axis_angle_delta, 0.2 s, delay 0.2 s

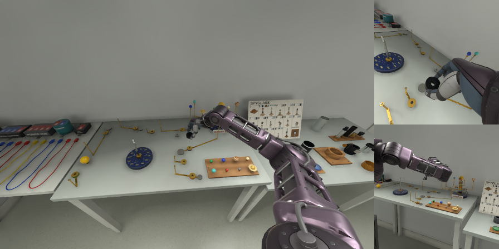R 555 -225 197, 1 37 -93, 100 -1 1, 19, tips 15 16 105, 13 58 105, 5 38 53, -9 36 47, -18 35 43. Base. Camera 130 -36 635, 72 -29 -63, -38 -93 0

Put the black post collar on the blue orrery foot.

position: 0.8 2.1 5.0; rotation: 0.94 0.17 -0.30 0.1; gripper: 0.4; thumb: 0.0 0.8 -0.1; index: 0.1 -0.8 -0.2; middle: 0.0 0.0 -0.1; ring: 0.0 0.0 0.0; little: 0.1 -0.1 0.1
